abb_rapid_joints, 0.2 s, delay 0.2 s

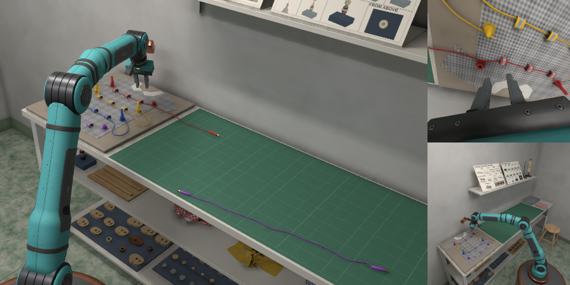R joints -37 23 75 1 67 -7, 763 540 117, 19 17 -97, -69 73 -1, 30. Base. Camera -240 -1155 1054, 54 65 -53, 78 -62 4
MoveAbsJ [-37.3,23.3,74.6,1.3,67.3,-6.6], vmax, fine, tool0;
g_MoveTo 29.6;
Set_base [0.0,0.0,0.0];

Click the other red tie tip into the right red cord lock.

MoveAbsJ [-30.8,25.6,70.3,-0.2,84.0,-48.1], vmax, fine, tool0;
Set_base [0.0,-0.2,0.0];
